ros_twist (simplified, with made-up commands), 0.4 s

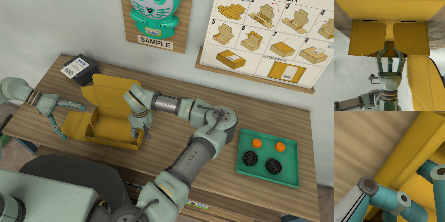R 439 -122 36, 0 -2 -100, -4 100 -2, 33, tips 0 31 93, 17 13 148, -18 11 147. L 425 148 76, 2 -81 -59, 85 33 -42, 142, tips 0 92 140, 81 -47 140, -80 -46 140. Base. Camera 13 -274 884, 54 7 -84, 19 -98 4

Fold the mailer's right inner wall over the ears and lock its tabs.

right_twist: {linear: {x: 0.000, y: 0.000, z: 0.000}, angular: {x: 0.00, y: 0.00, z: 0.00}}
right_gripper: {position: 0.019}
right_thumb: {thumb_x: 0.000, thumb_y: 0.000, thumb_z: 0.000}
right_index: {index_x: 0.000, index_y: 0.000, index_z: 0.000}
right_middle: {middle_x: 0.000, middle_y: 0.000, middle_z: 0.000}
left_twist: {linear: {x: 0.002, y: -0.044, z: 0.009}, angular: {x: -0.22, y: -0.01, z: 0.00}}
left_gripper: {position: 0.142}
left_thumb: {thumb_x: 0.000, thumb_y: 0.000, thumb_z: 0.000}
left_index: {index_x: 0.000, index_y: 0.000, index_z: 0.000}
left_middle: {middle_x: 0.000, middle_y: 0.000, middle_z: 0.000}
cmd_vel: {linear: {x: 0.000, y: 0.000}, angular: {z: 0.000}}
